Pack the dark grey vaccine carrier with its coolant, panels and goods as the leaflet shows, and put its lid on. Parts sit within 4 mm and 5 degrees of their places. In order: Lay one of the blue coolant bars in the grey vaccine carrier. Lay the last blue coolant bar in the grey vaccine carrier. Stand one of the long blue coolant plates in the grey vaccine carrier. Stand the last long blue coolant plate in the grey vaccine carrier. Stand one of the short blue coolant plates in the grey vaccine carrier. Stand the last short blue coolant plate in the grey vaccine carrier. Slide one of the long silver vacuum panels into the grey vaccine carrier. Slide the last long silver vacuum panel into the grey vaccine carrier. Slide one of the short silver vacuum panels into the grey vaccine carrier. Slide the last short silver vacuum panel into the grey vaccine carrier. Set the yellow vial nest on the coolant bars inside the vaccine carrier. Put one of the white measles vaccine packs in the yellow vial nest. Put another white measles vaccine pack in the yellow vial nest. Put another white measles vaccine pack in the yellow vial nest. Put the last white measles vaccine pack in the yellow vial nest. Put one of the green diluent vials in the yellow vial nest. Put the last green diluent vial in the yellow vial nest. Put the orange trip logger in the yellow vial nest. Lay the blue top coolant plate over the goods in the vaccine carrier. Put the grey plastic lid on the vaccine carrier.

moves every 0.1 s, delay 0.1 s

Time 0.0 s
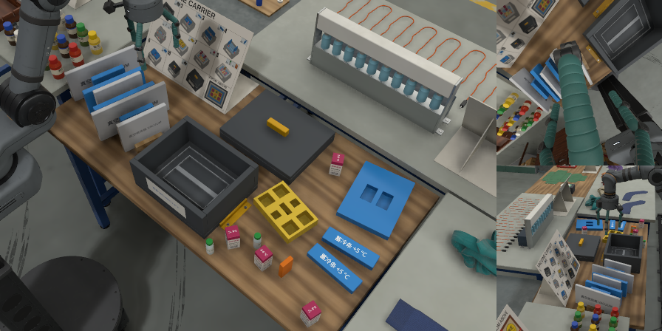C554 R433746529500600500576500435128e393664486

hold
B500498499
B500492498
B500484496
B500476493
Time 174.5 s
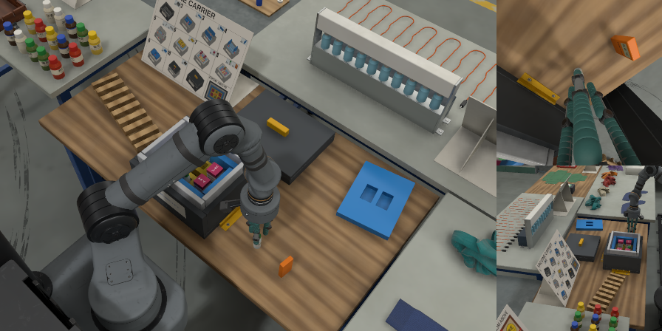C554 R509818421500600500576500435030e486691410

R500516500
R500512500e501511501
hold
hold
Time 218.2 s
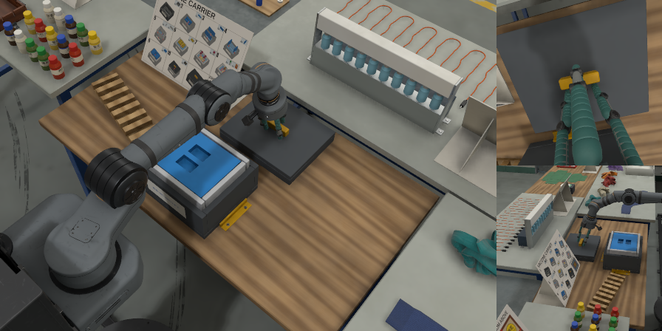C554 R525817520517596523597488480052e478726460

R500499500500500500470
hold
hold
hold
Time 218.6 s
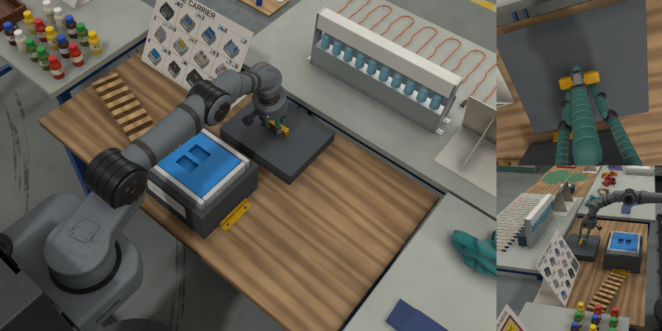C554 R525816520517596523597488480040e478726460

hold
hold
hold
hold
R499492499
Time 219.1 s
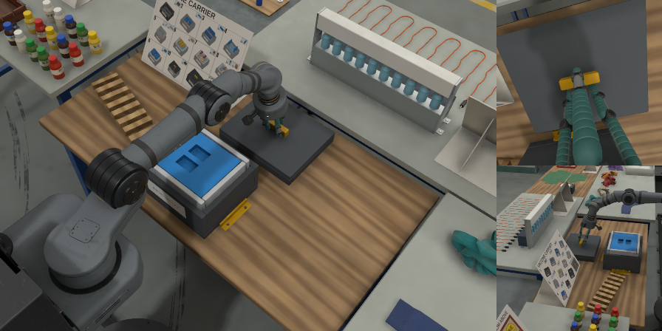C554 R525816520516596523597488480038e478726460

R498483497
R497474496
R496468495
R497462496e491471496
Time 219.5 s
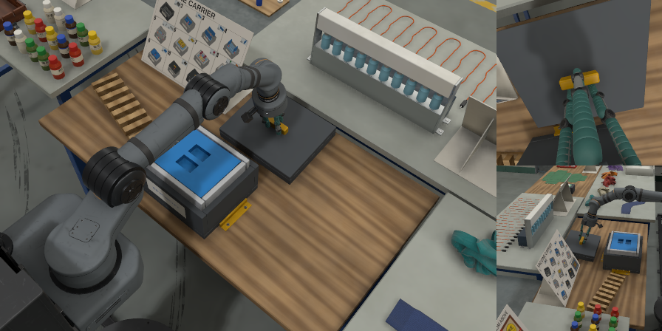C554 R524809518516596523597488480035e476715459

R498459497
R495453496
R492448494
R486449490
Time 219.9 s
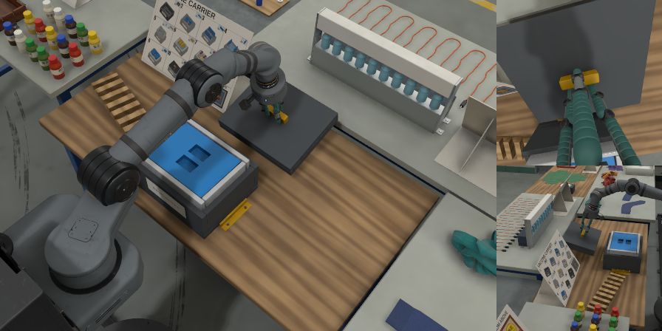C554 R522791517517596523597488480034e471701456

R480453486
R474459481498500501500
R468466476496500503500
R463476472495500504500
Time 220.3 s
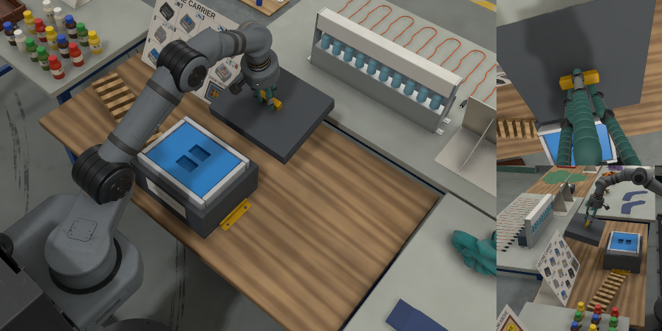C554 R513773510516596522597488480034e462684450

R459484469495500504500
R457492468495500504500
R456498468495500504500
R456502468495500504500
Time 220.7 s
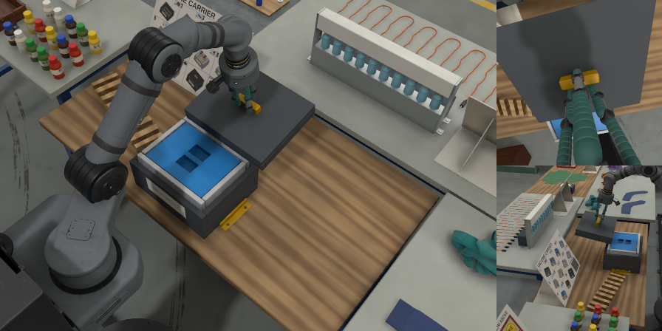C554 R495767497511598516598492481034e449672443

R457504468495500504500
R457505468496500504500
R457505468496500504500e472488486
R458504469496499504500
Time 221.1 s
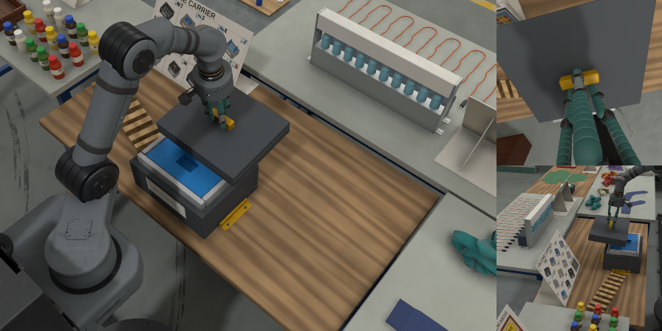C554 R477769484506599511598496481034e438666437

R461503472496499503500
R471503478496500502500
R481502485497500502500
R491501493
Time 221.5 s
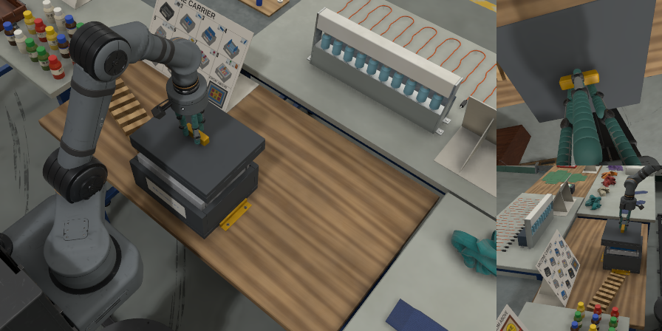C554 R463771473502600506598499482034e430662432

R497500498
hold
hold
R500505500
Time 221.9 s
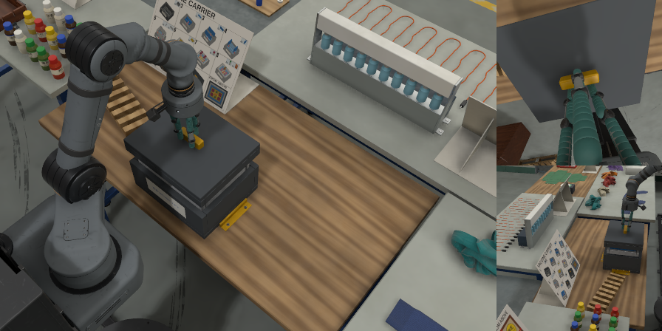C554 R461771472501600505598500482034e429662432

R499512500
R499514499
R500511500
R500509500
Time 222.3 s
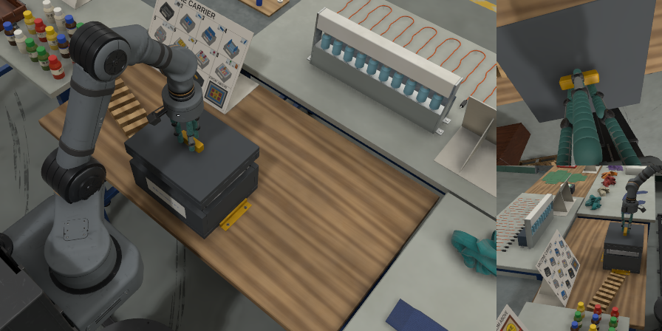C554 R461776472501600505598500482034e431664435

R500509500
R500510499
R500510499
R500509500
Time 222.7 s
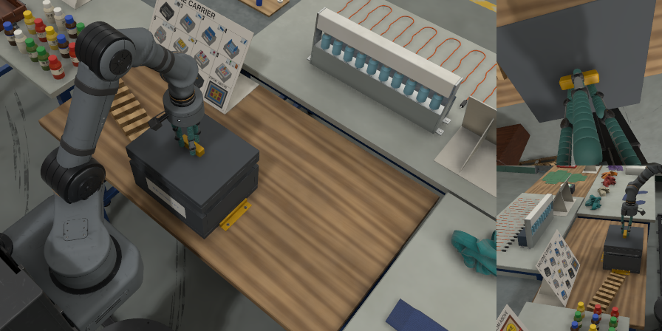C554 R461781472501600505598500482034e433666437

R499508500
R500507500
R500506500
hold
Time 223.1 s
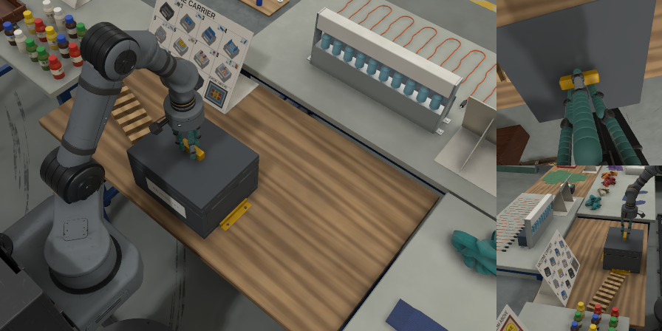C554 R461785472501600505598500482034e434667439

hold
R500499500
hold
hold
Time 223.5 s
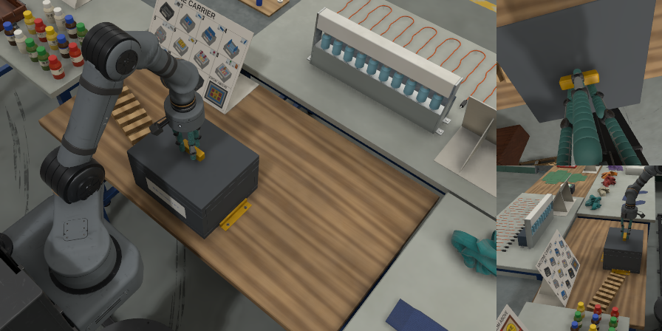C554 R461785472501600505598500482034e434667438

hold
R500500500500500500510
R500500500500500500509
hold
hold
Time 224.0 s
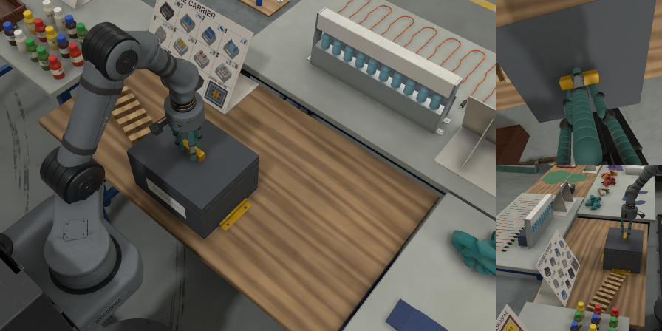C554 R461785472501600505598500482043e435667439

hold
R500495500
R500488500
R500479500
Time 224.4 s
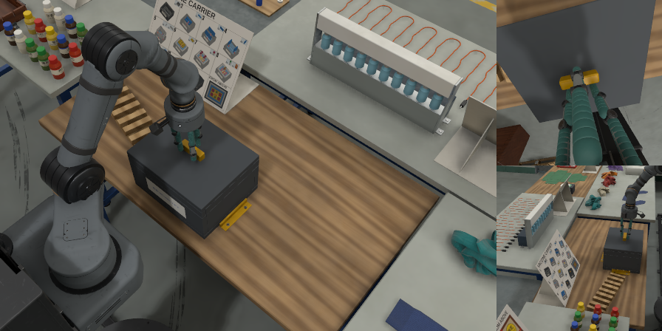C554 R461783472501600505598500482043e434666437

R500472499
R499467498
R498467496499501500508
R497472494
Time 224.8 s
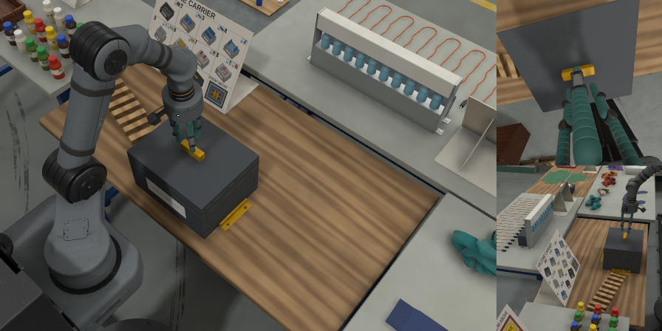C554 R461771471502600505598499482043e429661431

R497479493498500501519
R496484490
R495486488497500501515
R494487487
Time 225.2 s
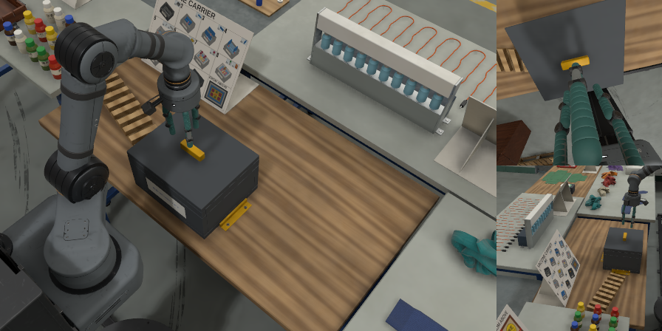C554 R459762468501600503598500481063e425658426

R494489489498500500500
R497494492498500501500
R499498497
hold
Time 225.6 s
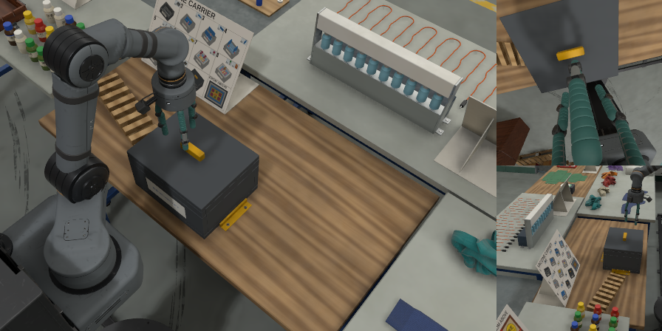C554 R457758463500600501598500481070e423657424

hold
hold
hold
hold
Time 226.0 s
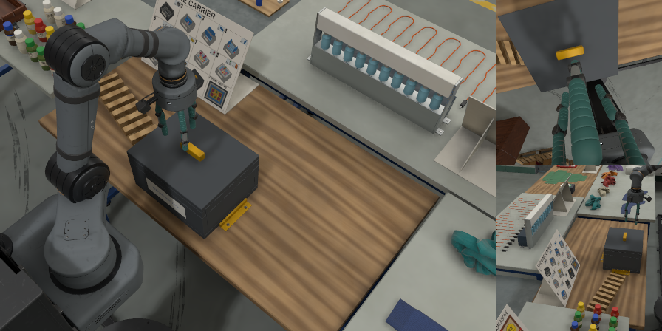C554 R457758464500600500598500482070e423657424

hold
hold
hold
hold
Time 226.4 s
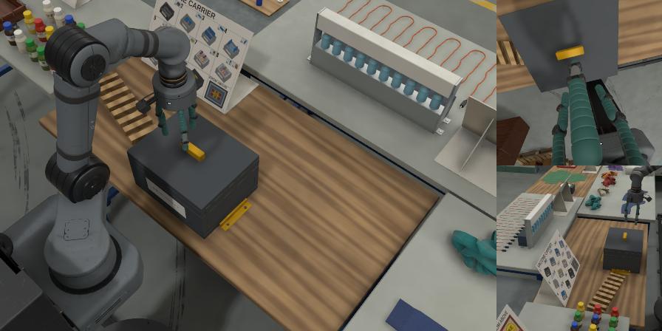C554 R457758464500600500598500482070e423657424

hold
hold
hold
hold
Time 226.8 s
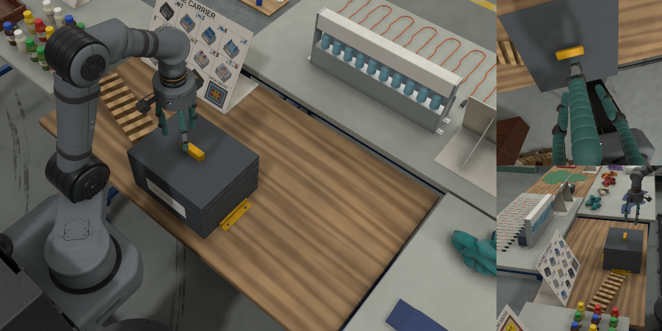C554 R457758464500600500598500482070e423657424

done
